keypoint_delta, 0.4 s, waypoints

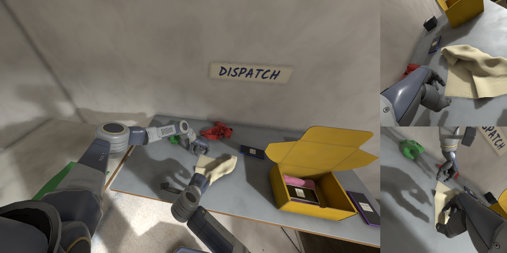R 28 651 291, 4 98 17, 44 -17 88, 18, tips 15 24 124, 15 70 125, 6 44 74, -10 41 65, -21 39 59. L 65 653 481, 1 100 -4, -98 0 -19, 18, tips 15 -24 124, 15 -69 125, 7 -44 74, -10 -40 66, -22 -40 57. Base. Head 10 42. Camera 684, 0 67 74, 100 0 0

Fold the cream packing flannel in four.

R506496524494499471493510463t500500500i500501501m500500500r500500500l500500500 L506498487497501506504500516t500500500i500500501m500500499r500500501l500500502
